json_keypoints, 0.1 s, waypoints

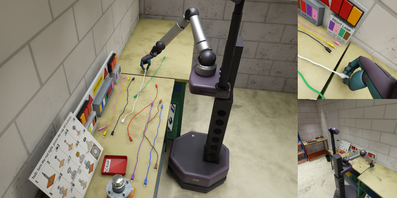R 539 -214 899, -1 11 -99, 100 6 0, 6, tips 13 35 124, 24 56 126, 5 57 125, -10 43 56, -22 41 51. Base. Camera 66 1605 2070, 19 -76 -62, -97 -24 0
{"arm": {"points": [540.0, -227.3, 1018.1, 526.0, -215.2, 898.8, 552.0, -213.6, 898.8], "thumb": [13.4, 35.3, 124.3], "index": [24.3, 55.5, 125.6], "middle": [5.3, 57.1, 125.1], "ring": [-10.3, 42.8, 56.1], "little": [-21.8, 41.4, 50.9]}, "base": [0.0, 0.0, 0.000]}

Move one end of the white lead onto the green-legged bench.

{"arm": {"points": [537.3, -277.7, 1008.3, 526.6, -265.1, 889.0, 546.6, -264.3, 889.0], "thumb": [21.4, 80.6, 97.5], "index": [18.5, 32.0, 113.6], "middle": [5.1, 35.5, 112.9], "ring": [-10.7, 43.2, 56.1], "little": [-21.4, 41.5, 50.9]}, "base": [-0.6, 0.2, 0.000]}
